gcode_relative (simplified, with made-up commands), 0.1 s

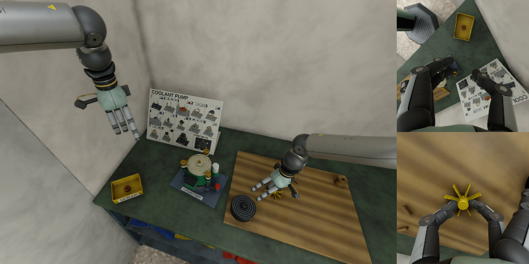R 510 -360 878, 0 0 -100, -26 96 0, 19, tips 0 -19 146, 23 103 129, 0 18 148, -23 102 129. L 588 249 1226, 0 0 -100, 87 49 0, 35, tips 0 27 145, 23 -26 146, 0 -26 146, -23 -103 129. Base. Head -1 45. Camera 137 -2 1634, 70 -1 -71, -2 -100 0

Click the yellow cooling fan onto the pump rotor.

T1 G91 G1 X0.0 Y0.0 Z0.0 A0.0 B0.0 C0.0 S0.5
T1 M100 (thumb) 0.0 10.3 -8.0
T1 M100 (index) 0.0 -3.7 2.9
T1 M100 (middle) 0.0 -13.5 -14.2
T1 M100 (ring) 0.0 -2.0 1.0
